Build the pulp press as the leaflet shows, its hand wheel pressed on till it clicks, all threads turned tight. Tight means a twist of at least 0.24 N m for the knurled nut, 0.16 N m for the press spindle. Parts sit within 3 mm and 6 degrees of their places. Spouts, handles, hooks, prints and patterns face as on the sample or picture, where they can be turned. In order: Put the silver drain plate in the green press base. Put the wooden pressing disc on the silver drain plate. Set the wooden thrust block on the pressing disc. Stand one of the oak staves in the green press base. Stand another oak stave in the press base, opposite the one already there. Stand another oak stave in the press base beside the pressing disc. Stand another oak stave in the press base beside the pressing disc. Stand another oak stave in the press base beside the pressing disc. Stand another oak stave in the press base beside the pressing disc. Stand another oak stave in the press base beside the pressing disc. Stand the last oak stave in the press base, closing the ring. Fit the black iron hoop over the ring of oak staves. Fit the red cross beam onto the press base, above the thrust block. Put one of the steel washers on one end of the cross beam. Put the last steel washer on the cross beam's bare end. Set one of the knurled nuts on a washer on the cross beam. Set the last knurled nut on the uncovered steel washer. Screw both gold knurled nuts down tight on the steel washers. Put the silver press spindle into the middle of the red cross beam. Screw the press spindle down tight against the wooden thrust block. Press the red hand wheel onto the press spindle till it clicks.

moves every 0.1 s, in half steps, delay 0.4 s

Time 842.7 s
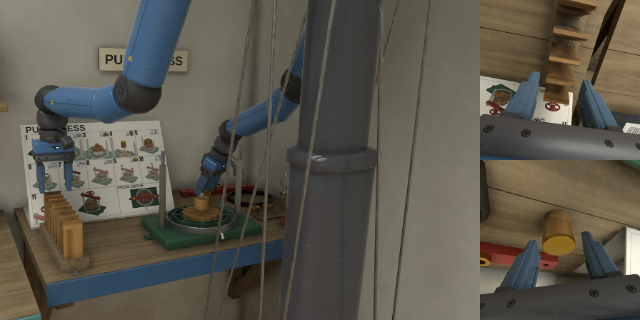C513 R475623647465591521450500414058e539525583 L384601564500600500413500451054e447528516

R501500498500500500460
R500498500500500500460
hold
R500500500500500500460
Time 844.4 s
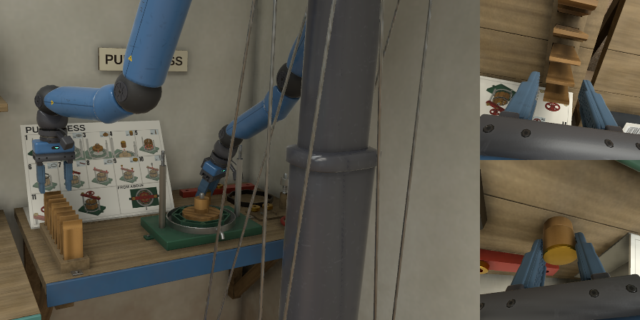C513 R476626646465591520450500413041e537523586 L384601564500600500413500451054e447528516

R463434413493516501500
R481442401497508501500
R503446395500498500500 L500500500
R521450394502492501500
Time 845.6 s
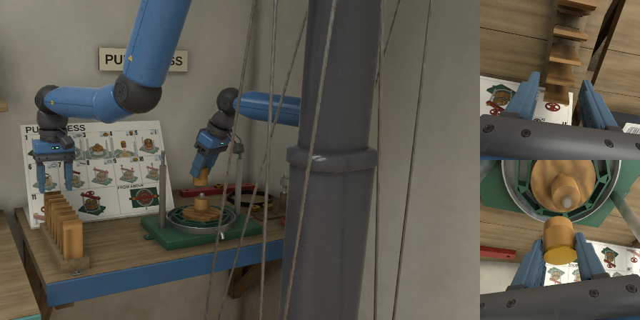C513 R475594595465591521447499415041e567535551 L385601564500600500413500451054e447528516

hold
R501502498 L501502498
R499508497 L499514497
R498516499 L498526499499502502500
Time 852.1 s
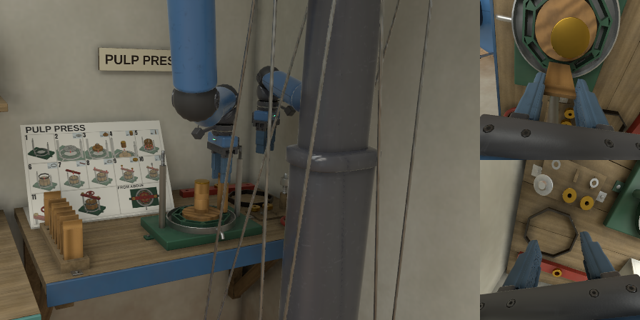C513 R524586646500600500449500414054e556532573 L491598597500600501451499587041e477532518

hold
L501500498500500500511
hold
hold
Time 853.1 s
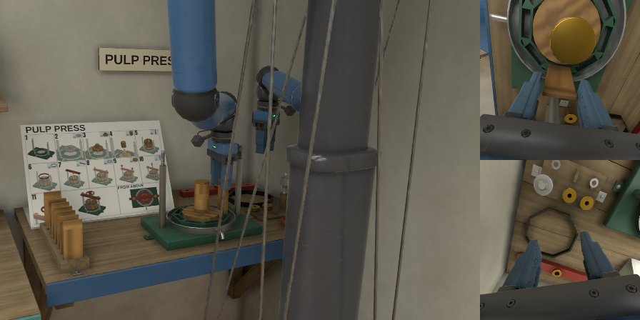C513 R524586646500600500449500414054e556532573 L491603596500600501451499587052e477532518

L487458499500494500500
L472462495500486500503
L441470490500474500500
L410478486498460499500
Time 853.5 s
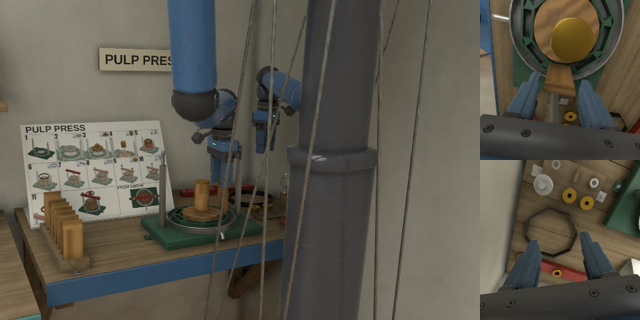C513 R524586646500600500449500414054e556532573 L491600596500600501451499587052e477532518

L390486482498450499500
L381492483499446502500
L380496480499446502500
L382498476500448500500
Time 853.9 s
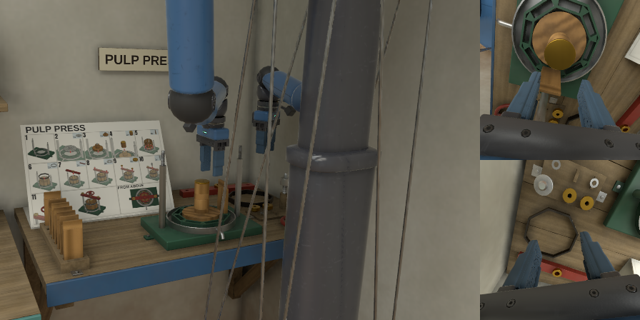C513 R524586646500600500449500414054e556532573 L481592595500600501438499579054e475532515

L382502470499448502500
L384506462499448502500
L387508455499450502500
L389510449499452502500
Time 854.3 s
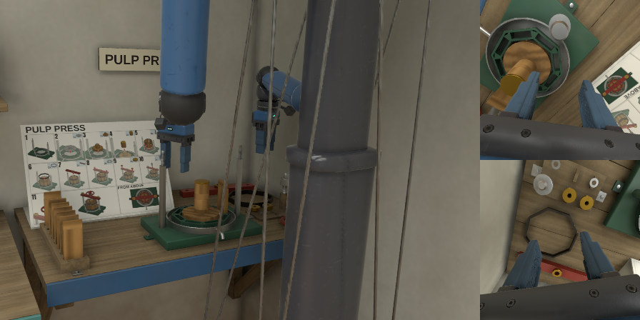C513 R524586646500600500449500414054e556532573 L455590591501600501412500548055e470533512

L391512444499454502500
L394514438499456502500
L396516437499456502500
L396518437499456502500
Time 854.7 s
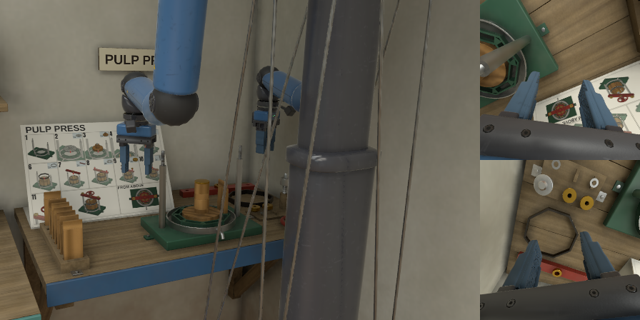C513 R524586646500600500449500414054e556532573 L430592582500600500401500511055e466533510

L402522439499458502500
L410524445499460502500
L431522458499470502500
L455518472499482502500
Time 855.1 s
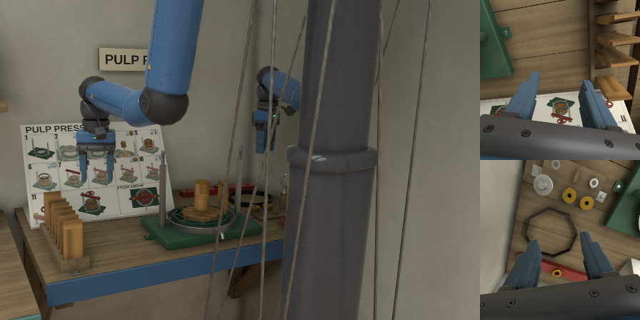C513 R524586646500600500449500414054e556532573 L407595569500600500403500477055e461533509

L479510487500490500500
L493502495
hold
hold
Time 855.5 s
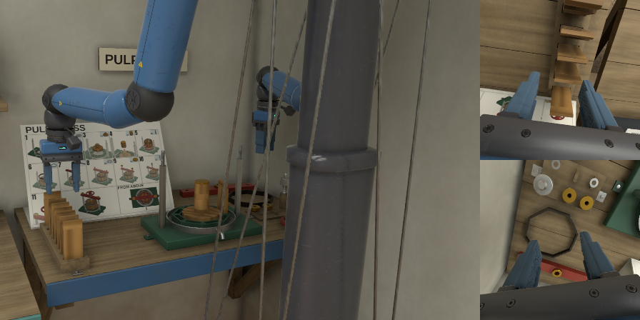C513 R524586646500600500449500414054e556532573 L390600558500600500412500453055e454531510

L502514501499502502500
L500530500
L500534500
L500530500
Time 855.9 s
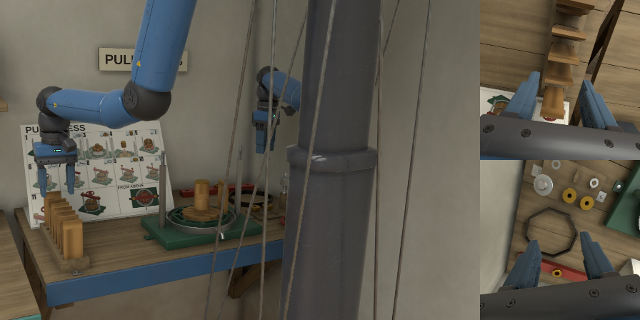C513 R524586646500600500449500414054e556532573 L388600557500600500413500450055e452531510

L500518500
L500506500
hold
L503500499500500500460
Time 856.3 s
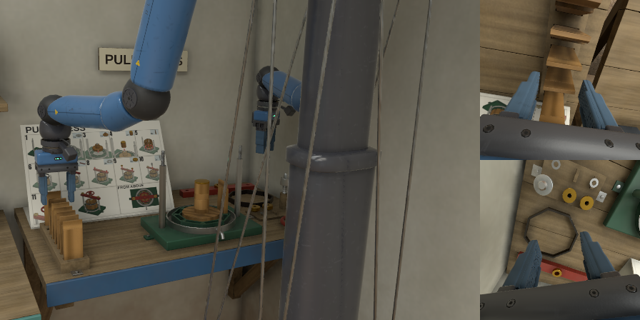C513 R524586646500600500449500414054e556532573 L388606557500600500413500451055e452531511

L500500500500500500460
L500498500500500500460
L500498500
L500500500500500500460
L500500500500500500490
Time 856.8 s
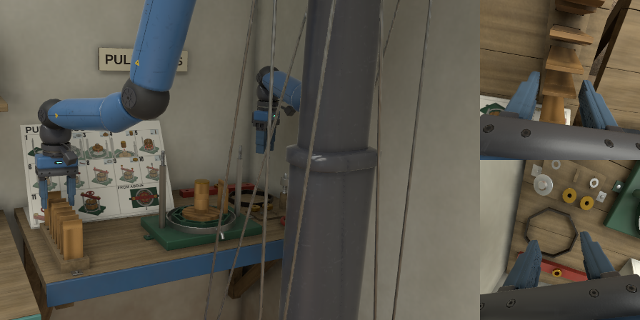C513 R524586646500600500449500414054e556532573 L388608557500600500413500451055e452531511

L500500500500500500490
L500500500500500500490
hold
hold
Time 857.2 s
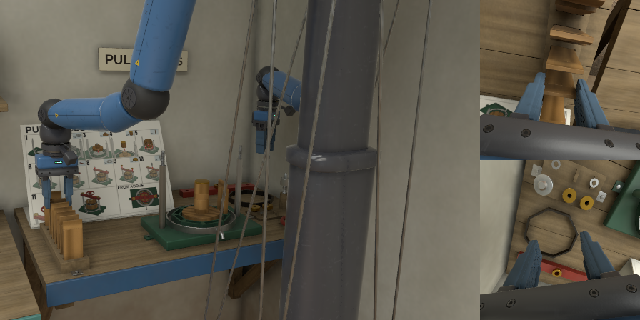C513 R524586646500600500449500414054e556532573 L388608557500600500413500451041e451531511

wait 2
L500482500
L502464501
L507458503500498500500
L516462509500492500500
L538470523500478500500
L563478537500464500500
L583482550500452500500
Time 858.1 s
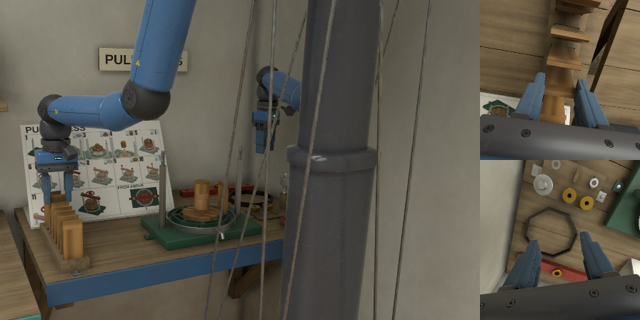C513 R524586646500600500449500414054e556532573 L388604557500600500413500451041e452531510

L594482555500446500500
L600484555500444500500
L602484556501442498500
L602484556501440498500
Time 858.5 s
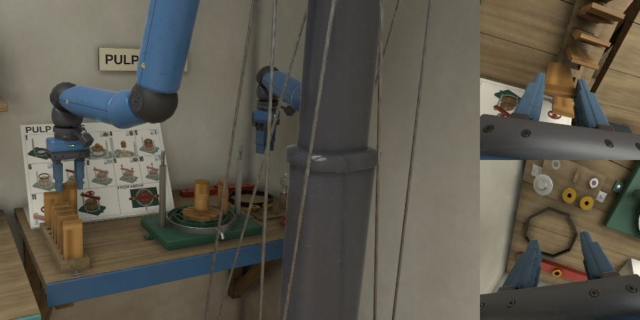C513 R524586646500600500449500414054e556532573 L397598562499600500422499438041e457532509

L600484555503442499500
L600486555503442499500
L600486555501442498500
L602490545500440500500
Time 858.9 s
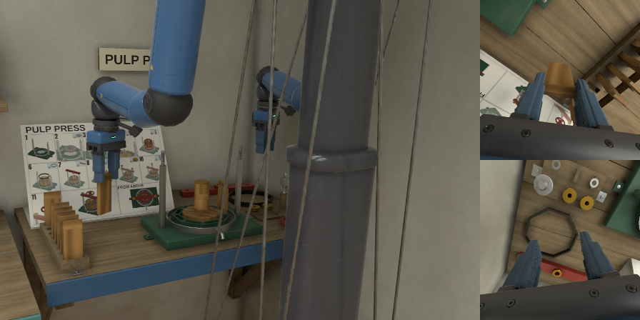C513 R524586646500600500449500414054e556532573 L418594574499600499454499411041e464533508

L604496526500438500500
L595506496501440498500
L580516469501448498500
L556518460501462498500
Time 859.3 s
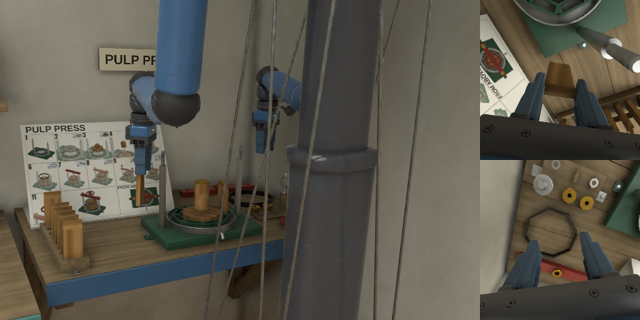C513 R524586646500600500449500414054e556532573 L440591586499600499497499400041e467533511

L533516468501476498500
L513510484501488498500
L503504497
L499500502500500500500
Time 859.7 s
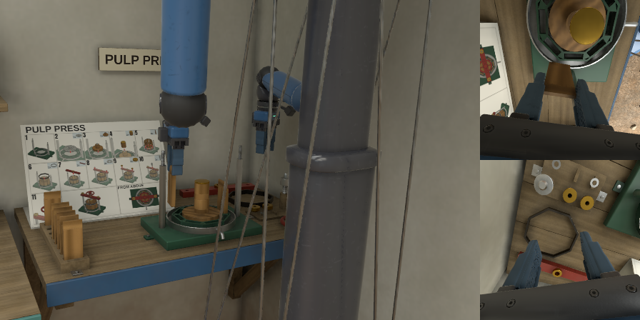C513 R524586646500600500449500414054e556532573 L461592586499600499539499408041e471534507

hold
L501500498
L501512498
L500524500500502500500
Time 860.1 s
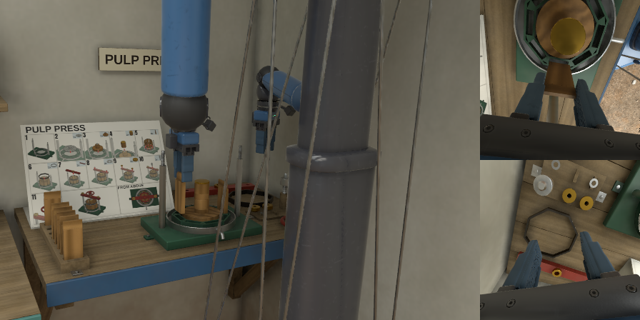C513 R524586646500600500449500414054e556532573 L465594582500600500549499413041e472534502

L500526500
L500524500
L500522500
L500520500
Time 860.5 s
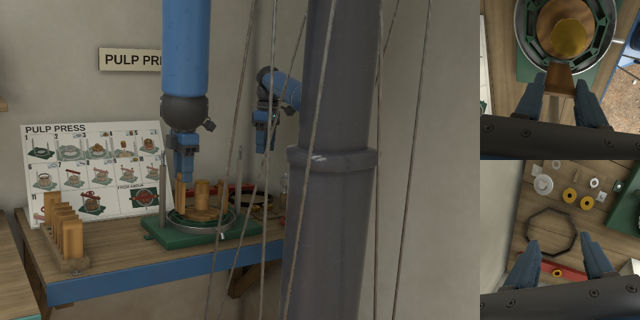C513 R524586646500600500449500414054e556532573 L465595582500600499549499413041e472534503

L500512500
hold
hold
L500500500500500500511
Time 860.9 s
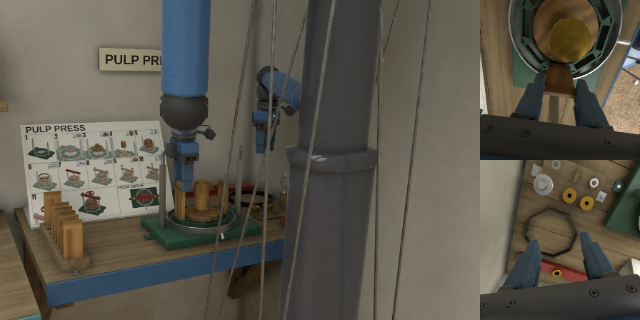C513 R524586646500600500449500414054e556532573 L465601582500600499549499413041e472534503

hold
hold
hold
hold
hold
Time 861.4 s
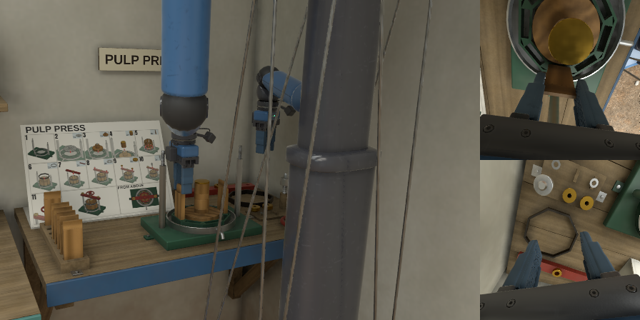C513 R524586646500600500449500414054e556532573 L465603582500600500549499413041e472534503

L500488500
L500470500
L495456496
L483448489499498502500
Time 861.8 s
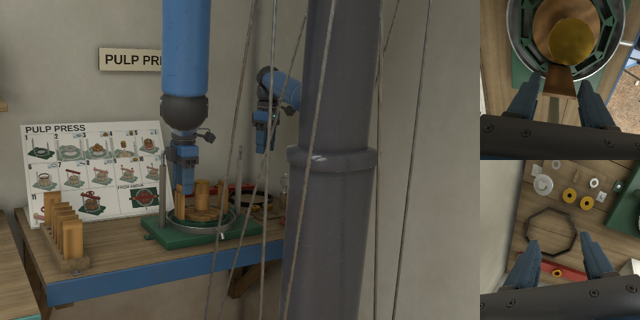C513 R524586646500600500449500414054e556532573 L465603582500600499549499413052e472534503

L458450476499496502466
L428460459500494500500
L410476445500494500500
L408494435
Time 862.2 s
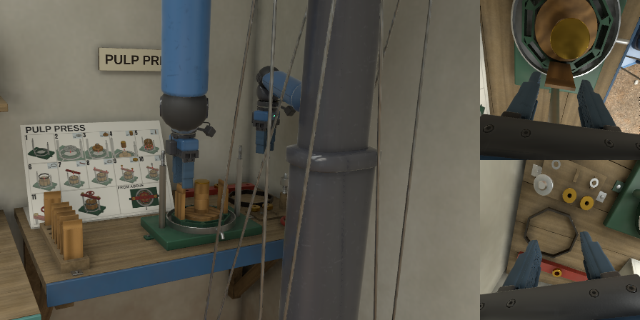C513 R524586646500600500449500414054e556532573 L465597582500600500548500413052e472534502

L408506431499498502500
L413516424
L419522420499502502500
L423524420
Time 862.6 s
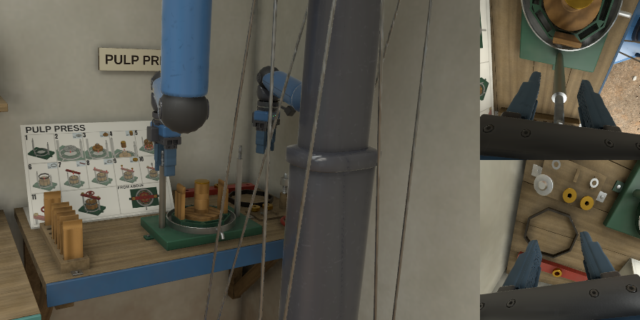C513 R524586646500600500449500414054e556532573 L451588574500600500552500414052e472535497

L424526418499502502500
L422526417499502502500
L424526418500504500500
L427526421
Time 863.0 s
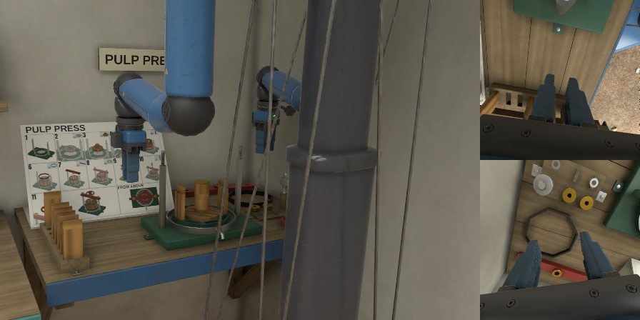C513 R524586646500600500449500414054e556532573 L432591558500600500552500415018e476534491

L437524432497502501500
L454520450
L473512471499502502500
L489506489
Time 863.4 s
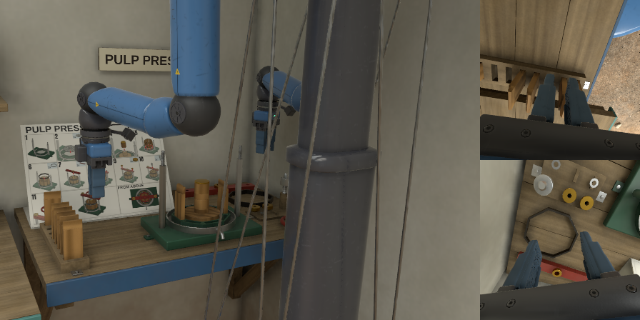C513 R524586646500600500449500414054e556532573 L415596540500600501550500414018e479534491

hold
hold
hold
L500514500
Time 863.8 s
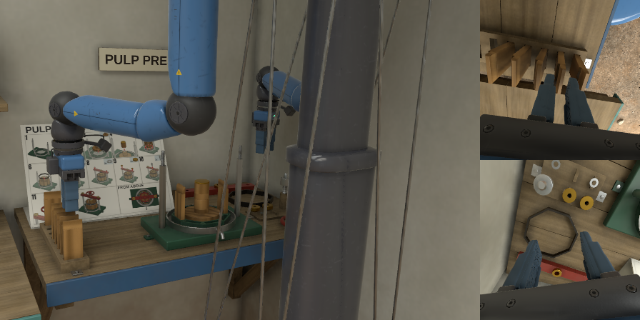C513 R524586646500600500449500414054e556532573 L405600529500600500549500413018e476535494

L501528498
L501534498
L500530500
L500518500
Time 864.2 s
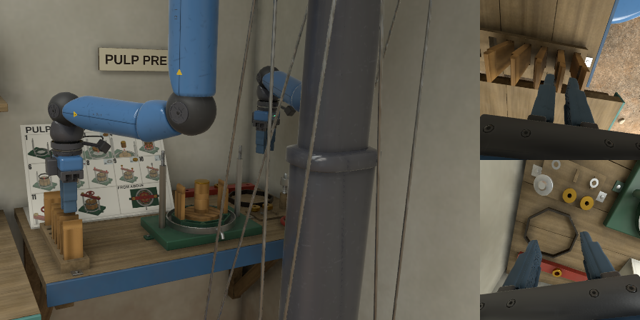C513 R524586646500600500449500414054e556532573 L404601528500600500549500413018e476535494

L500506500
hold
L500498500500500500482
hold
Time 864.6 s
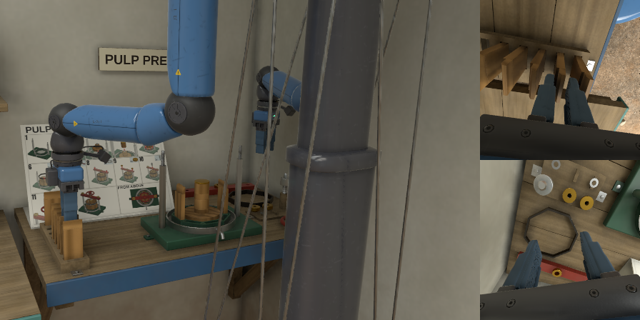C513 R524586646500600500449500414054e556532573 L405607528500600500549500413018e476535494

hold
L500500500
hold
hold
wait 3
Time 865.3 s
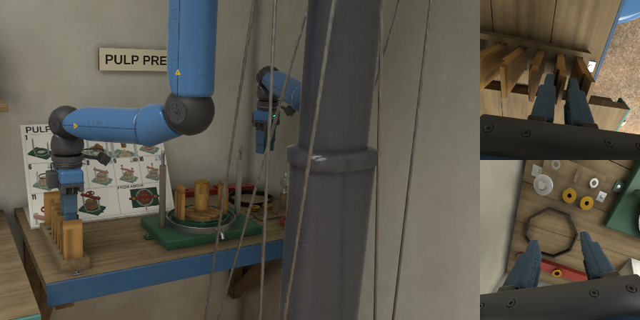C513 R524586646500600500449500414054e556532573 L404608528500600500549500413018e476535494

hold
L500480500
L500460500
L507456503500506500500
L520460509498514499500
L545466523498530499500
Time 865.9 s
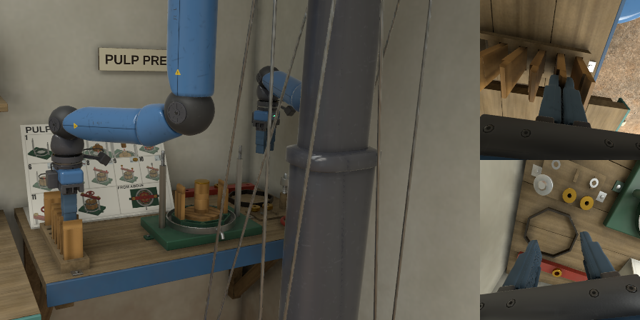C513 R524586646500600500449500414054e556532573 L404608528500600500549500413007e476535494

L567470537501548498500
L588470548501564498500
L600470555501572498500
L603470559501576498500
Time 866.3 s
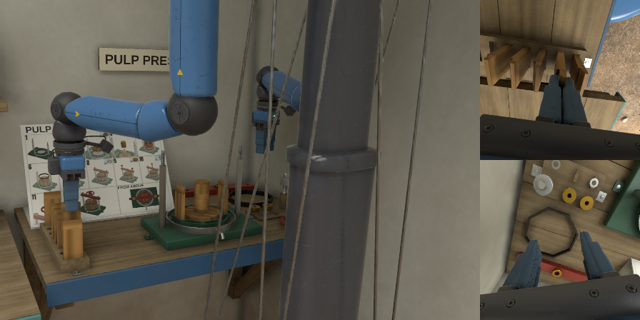C513 R524586646500600500449500414054e556532573 L406599529500600500545500410007e478534493

L603470560501578498500
L603472560501578498500
L603472560501576498500
L604472563501578498500
